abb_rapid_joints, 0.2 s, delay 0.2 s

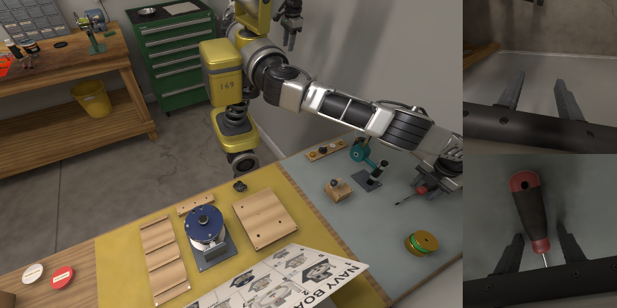R joints 89 55 -122 56 -70 60 -12, 503 -484 8, 5 1 -100, 15 -99 -1, 50. L joints 131 64 -111 133 114 -91 66, 300 226 250, 0 1 -100, 1 100 1, 46. Torso joints 471. Base. Camera -214 -711 692, 15 65 -75, 96 -27 -5
T_ROB_R: MoveAbsJ [88.8,54.7,-121.9,56.4,-70.0,60.2,-11.7], vmax, fine, tool0;
T_ROB_R: g_MoveTo 50.0;
T_ROB_L: MoveAbsJ [130.7,63.7,-110.5,133.1,113.6,-90.8,66.0], vmax, fine, tool0;
T_ROB_L: g_MoveTo 45.7;
Set_torso [470.9];
Set_base [0.0,0.0,0.0];

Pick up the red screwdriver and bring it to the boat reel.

T_ROB_R: g_MoveTo 0.4;
